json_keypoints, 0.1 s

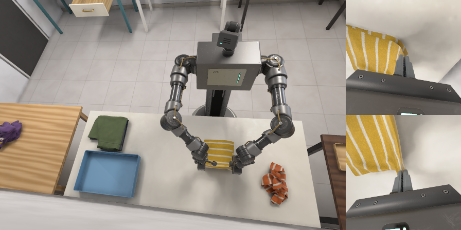R 601 -110 910, 5 9 -99, 100 -2 5, 2. L 606 88 910, 5 -10 -99, 100 -1 5, 3. Base. Camera 859 -123 2270, -41 -16 -90, -11 99 -12
{"right": {"points": [595.1, -121.6, 1029.1, 589.7, -110.1, 909.2, 612.2, -110.6, 910.3]}, "left": {"points": [600.1, 99.2, 1029.5, 617.1, 87.4, 910.8, 594.2, 87.8, 909.7]}, "base": [0.0, 0.0, 0.000]}

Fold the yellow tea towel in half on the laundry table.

{"right": {"points": [604.2, -121.5, 1016.5, 603.9, -110.4, 896.5, 627.0, -111.2, 898.6]}, "left": {"points": [609.5, 99.3, 1017.1, 632.1, 88.1, 899.2, 608.8, 88.3, 897.1]}, "base": [0.2, 0.0, 0.000]}
